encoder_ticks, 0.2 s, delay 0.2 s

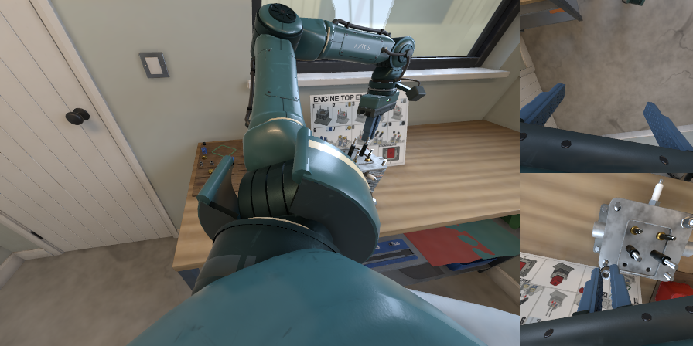R joints 152 57 43 86 -126 -80 -111, -171 -624 202, -9 7 -99, 69 73 -1, 12. L joints 114 18 -99 80 -67 93 -119, 488 53 225, 0 0 -100, 0 100 0, 110. Torso joints 367. Base. Head -77 40. Camera 48 -83 455, 17 -75 -64, -98 -22 0
3779,2698,2535,3031,620,1142,789,12,3343,2252,921,2960,1280,3101,694,110,367,0,0,2048,1167,2502

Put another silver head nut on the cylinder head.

3761,2715,2524,3038,642,1138,703,0,3344,2252,922,2959,1281,3102,693,110,366,0,0,2048,1169,2502
